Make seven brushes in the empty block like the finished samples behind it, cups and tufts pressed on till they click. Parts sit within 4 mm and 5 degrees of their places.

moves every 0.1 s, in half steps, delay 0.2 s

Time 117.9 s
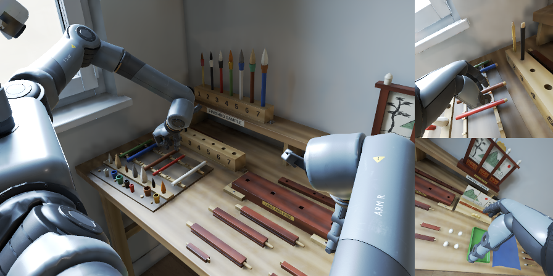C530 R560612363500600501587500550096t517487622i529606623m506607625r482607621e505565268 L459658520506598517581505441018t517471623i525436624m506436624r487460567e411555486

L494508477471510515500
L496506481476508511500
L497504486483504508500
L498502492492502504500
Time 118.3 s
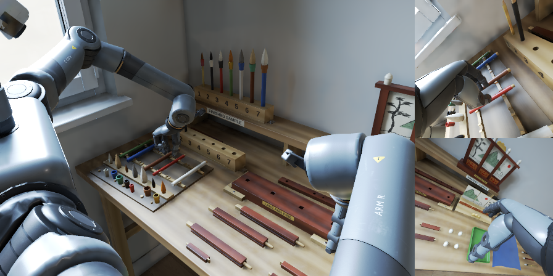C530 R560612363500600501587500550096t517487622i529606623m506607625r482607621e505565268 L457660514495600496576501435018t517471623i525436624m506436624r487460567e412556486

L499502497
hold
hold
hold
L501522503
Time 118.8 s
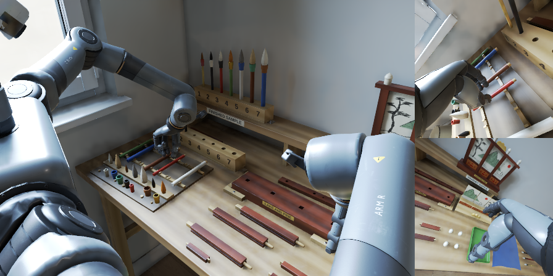C530 R560612363500600500587500550096t517487622i529606623m506607625r482607621e505565268 L457660513493599493576500435018t517471623i525436624m506436624r487460567e412557486

L502542504
L502546504
L501536503t500497500i500502500m500502500e520516499
L500520500t500495500i500504500m500504500
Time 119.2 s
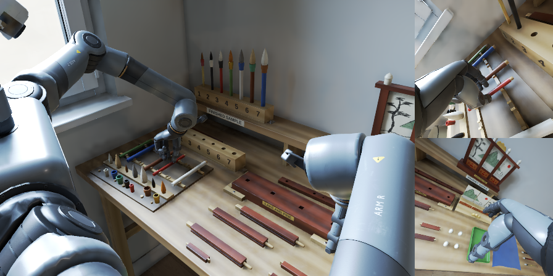C530 R560612363500600501587500550096t517487622i529606623m506607625r482607621e505565268 L457667514493599492576500435018t517471623i525436624m506436624r487460567e415561486

L501506498500500500500m500504500
Lt500496500i500504500m500504500
Lt500501500i500504500m500504500
L499500502i500504500m500504500
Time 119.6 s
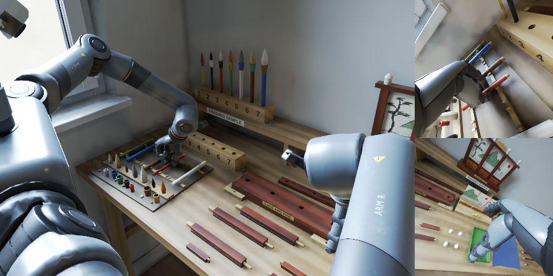C530 R560612363500600501587500550096t517487622i529606623m506607625r482607621e505564268 L457670514493599492576500435010t517467624i525440624m506440624r487460567e417562486

Li500499500m500505500
Lt500494499i500501500m500500499
Lt501488497i500503499m500501499r500500498
Lt501484496i499506498m500503498r500500497
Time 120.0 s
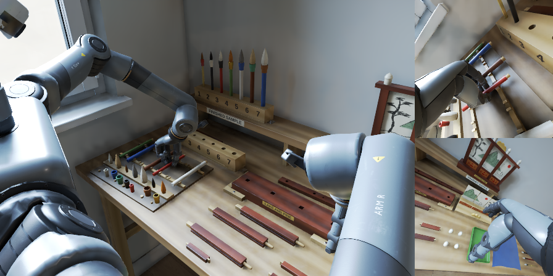C530 R560612363500600500587500550096t517487622i529606623m506607625r482607621e505564268 L457670514493599492576500435009t517468624i525442625m506443625r487460567e417562486

Lt501487496m500505498
L499496502t502487496i499507497m500506497r500500497
L499478502r500500497
L502456504503500499500r500500497
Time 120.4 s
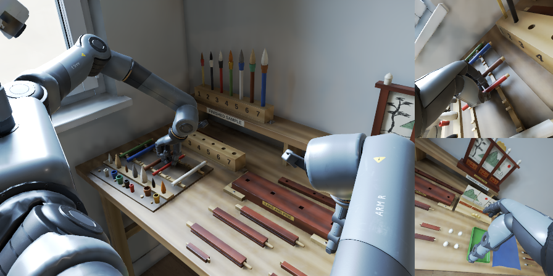C530 R560612363500600501587500550096t517487622i529606623m506607625r482607621e505564268 L457670514493599492576500435007t517465623i524442625m506442624r487460563e417561486

L511446512512500496500r500500497
L518448524524500492500
L525458528530498491500r500499497
L525468531533496490500
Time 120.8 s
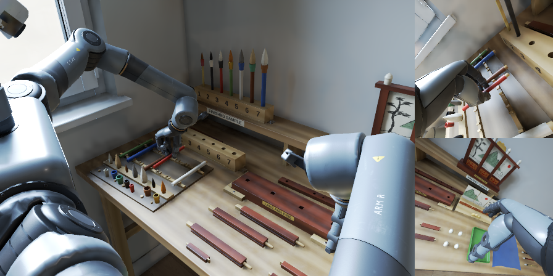C530 R560612363500600500587500550096t517487622i529606623m506607625r482607621e505564268 L459660517496600502576504435006t517465623i524442624m506442624r487460560e414556486

L527474532534498491500
L526474534535498490500r500499499
L525474531534498489500
L525476531533498490500
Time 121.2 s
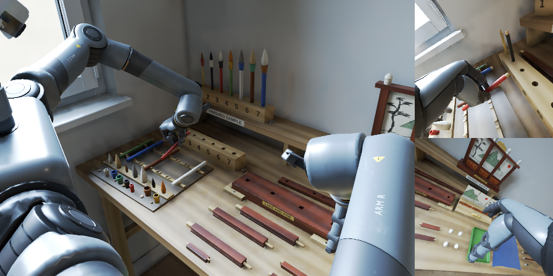C530 R560612363500600500587500550096t517487622i529606623m506607625r482607621e505564268 L466653525503596527577515438006t517465623i524442624m506442624r487459557e418554485

L525476531534496491500
L526476534535496490500
L526476534534498489500
L524476533533498490500
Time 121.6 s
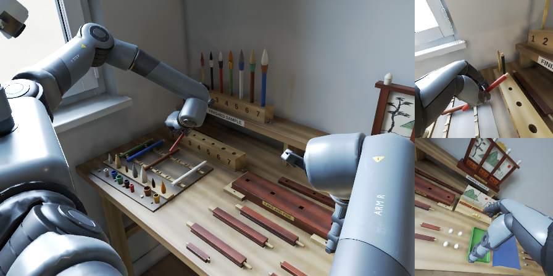C530 R560612363500600500587500550096t517487622i529606623m506607625r482607621e505564268 L472647533510586551580524444006t517465623i524442624m506442624r487458557e423554483

L524476533534498491500
L526478534535498490500
L526478534535496490500
L527478535534496489500
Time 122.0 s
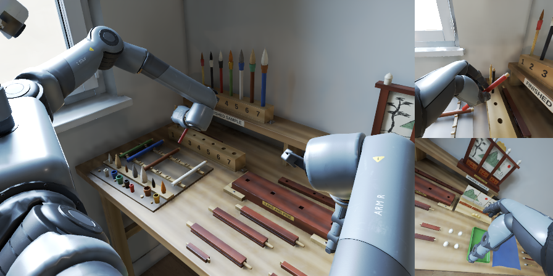C530 R560612363500600500587500550096t517487622i529606623m506607625r482607621e505564268 L477641541515569571582531452006t517465623i524442624m506442624r487458557e430557481

L528480538533498490500
L530486539530498491500
L529502536520500494500
L528516530511500498500
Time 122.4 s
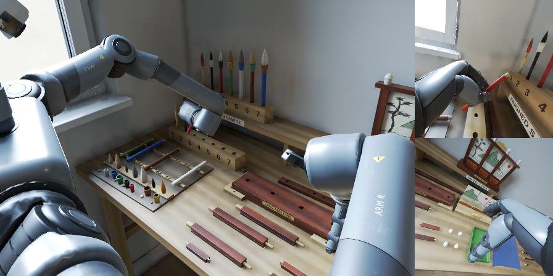C530 R560612363500600501587500550096t517487622i529606623m506607625r482607621e505564268 L484636550518549585585535462006t517465623i524442624m506442624r487458557e438563478

L515514517
L504504505501500498500
hold
hold
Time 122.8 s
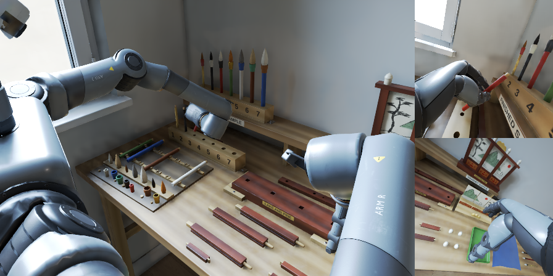C530 R560612363500600500587500550096t517487622i529606623m506607625r482607621e505564268 L488638554519544588586536464006t517465623i524442624m506442624r487458557e442570475

hold
hold
hold
hold
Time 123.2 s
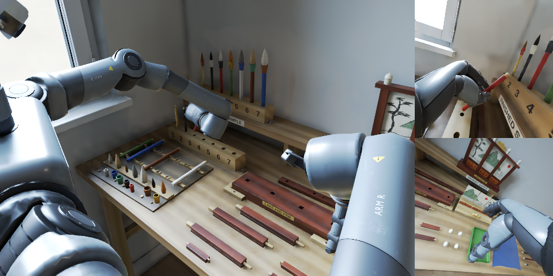C530 R560612363500600500587500550096t517487622i529606623m506607625r482607621e505564268 L488638554519544588586536463006t517465623i524442624m506442624r487458557e442570476

L497512498502502501500
L495526497
L498526499503500499500
L500518500502500497500
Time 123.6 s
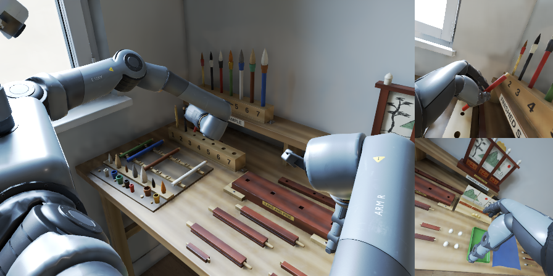C530 R560612363500600501587500550096t517487622i529606623m506607625r482607621e505564268 L487641553520543588585536463006t517465623i524442624m506442624r487458557e443572475

L496508499504500491500
L491500496508500484500
L482496491511500476500
L476496489514498471500
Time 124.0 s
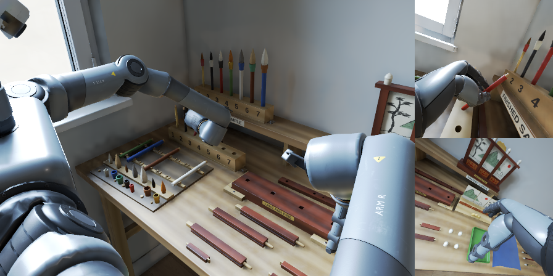C530 R560612363500600501587500550096t517487622i529606623m506607625r482607621e505564268 L487643553523539589588532464006t517465623i524442624m506442624r487458557e443573475

L475496491515498469500
L476500489515498469500
L476500489514498468500
L476502489513498470500e492498504
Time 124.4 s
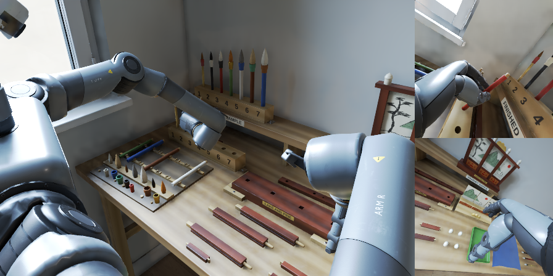C530 R560612363500600501587500550096t517487622i529606623m506607625r482607621e505564268 L482642551529523593593515467006t517465623i524442624m506442624r487458557e440572477

L479504491512500479500e496500502
L487506494506500487500e500502500
L494504498
L497500501501498498500
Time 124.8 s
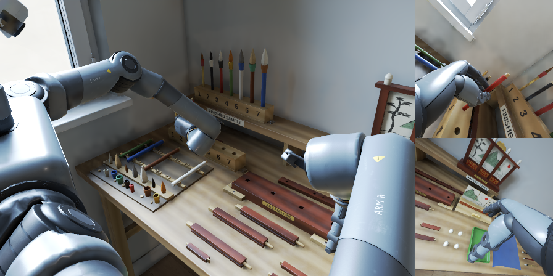C530 R560612363500600500587500550096t517487622i529606623m506607625r482607621e505564268 L478642549533510594594502467006t517465623i524442624m506443624r487458557e438572478

hold
hold
L500512500
L500526500
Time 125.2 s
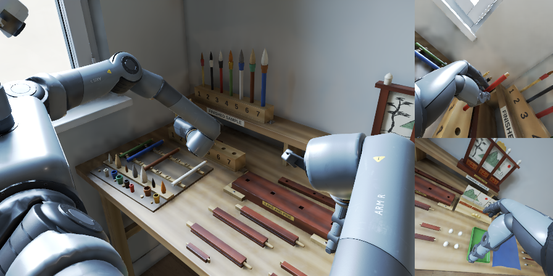C530 R560612363500600501587500550096t517487622i529606623m506607625r482607621e505564268 L477642549532509594595501468006t517465623i524442624m506443624r487458557e439572478

L500532500
L500532500
L498532499
L497530501t501490497i500505499m500504499
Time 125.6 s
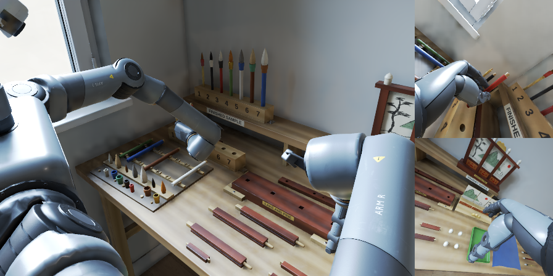C530 R560612363500600501587500550096t517487622i529606623m506607625r482607621e505564268 L478648549532509594595501468006t517465623i524442624m506443624r487458557e440578476

L498518503t500497499i500502500m500501500
L498510503t500501500i500499500m500499500
Lt500501500i500498500m500498500
Lt500501500i500497500m500497500
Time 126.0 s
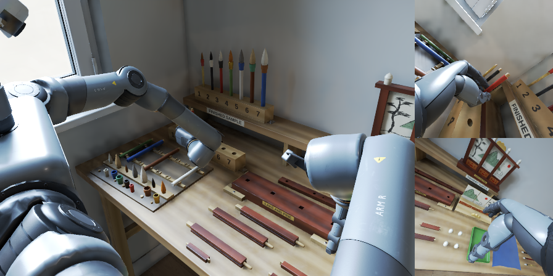C530 R560612363500600501587500550096t517487622i529606623m506607625r482607621e505564268 L478652549532509594595501468009t517467624i524442625m506442624r487458557e441581475

Lt500501500i500497500m500497500
Lt500501500
hold
Lt500501499i500499500
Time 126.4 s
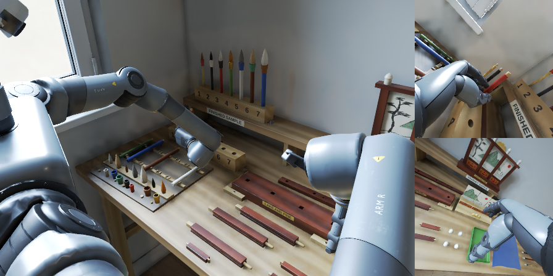C530 R560612363500600500587500550096t517487622i529606623m506607625r482607621e505564268 L477653549532509594595502468014t517470624i525439624m506439624r487458557e441582475

L499498497
L495494482492502502500
L487490465484502506500t500501500i500498500m500498500r500501501
L477488459477502509500m500497500r500501505
L469488460471502512500i500498500r500502506
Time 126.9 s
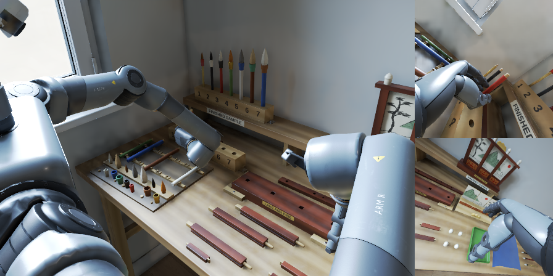C530 R560612364500600500587500550096t517487622i529606623m506607625r482607621e505564268 L477652547533514594594501467015t517470623i525438624m506439624r487458557e439576477

L462494478468504515500r500501506
L457500496470508516500i500499500r500500505
L455504506470508516500
L455504506469508518500r500500502
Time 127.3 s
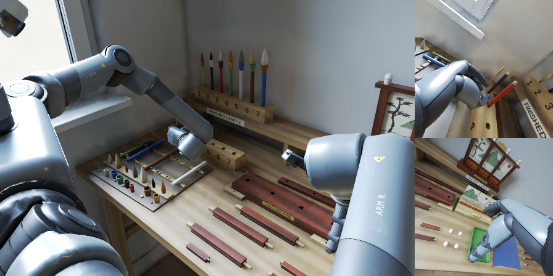C530 R560612363500600501587500550096t517487622i529606623m506607625r482607621e505564268 L469651540532536587593503464018t517471623i525436624m506436624r487460564e430565482

L455504506469508518500e440474515
L457504508470508516500e431480514
L457504508470510516500
L456504509470510516500
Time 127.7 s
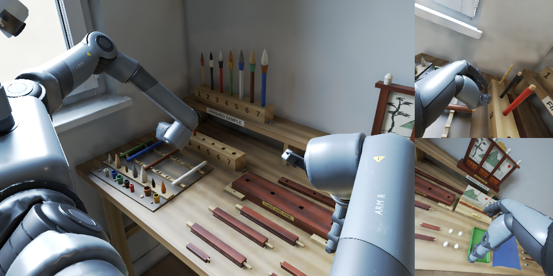C530 R560612363500600501587500550096t517487622i529606623m506607625r482607621e505564268 L459653541530560575591507458019t517471623i525435624m506436624r487460566e416558486

L456504509470508516500e440486504
L458504509472508517500e438496503
L458504509472510517500
L456506509470510516500
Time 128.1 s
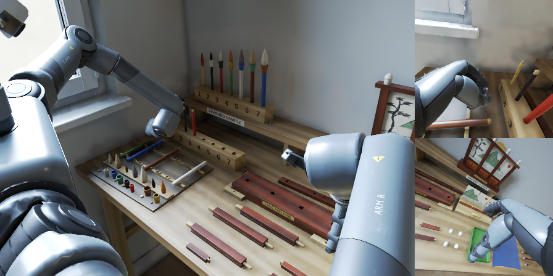C530 R560612363500600501587500550096t517487622i529606623m506607625r482607621e505564268 L449655542525578557587507452019t517471623i525435624m506436624r487460566e403555487

L457504510470508516500
L457506510469508518500
L458506509469508518500
L458508509472510517500
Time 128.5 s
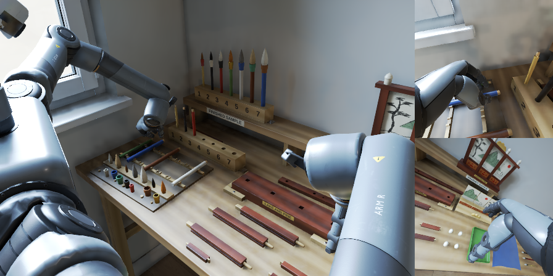C530 R560612363500600501587500550096t517487622i529606623m506607625r482607621e505564268 L440657543517592536583507445019t517471623i525435624m506436624r487460566e395554486

L457506510472510517500
L457508510470508516500
L457508510470508516500
L460508510472508517500
